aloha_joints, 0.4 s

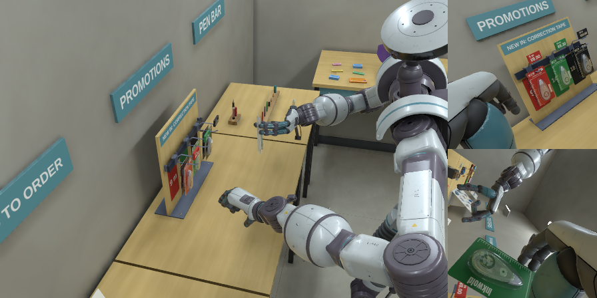R joints 27 53 -37 135 5 3 -27, 541 -35 335, 91 41 5, -40 84 36, 74, tips 21 11 153, 34 105 155, 9 105 155. L joints 69 90 -83 130 6 -15 83, 555 314 200, 38 -31 -87, -84 28 -46, 66, tips 21 1 153, 21 -116 155, 9 -55 92. Torso joints 545. Base. Camera 247 1332 1183, 26 -79 -56, -96 -29 -4
[1.213, 1.571, -1.444, 2.267, 0.104, -0.267, 1.448, 0.56, 0.021, 0.001, 0.153, 0.021, -0.116, 0.155, 0.009, -0.055, 0.092, 0.476, 0.928, -0.643, 2.360, 0.089, 0.047, -0.463, 0.62, 0.021, 0.011, 0.153, 0.034, 0.105, 0.155, 0.009, 0.105, 0.155, 0.545, 0.000, 0.000, 0.000]

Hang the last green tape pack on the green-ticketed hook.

[1.175, 1.579, -1.479, 2.196, -0.467, -0.265, 1.729, 0.55, 0.021, 0.000, 0.153, 0.021, -0.116, 0.155, 0.009, -0.055, 0.093, 0.821, 0.951, -0.916, 2.339, 0.313, -0.317, -0.586, 0.49, 0.021, 0.017, 0.153, 0.034, 0.102, 0.155, 0.009, 0.102, 0.154, 0.545, 0.000, 0.000, 0.000]
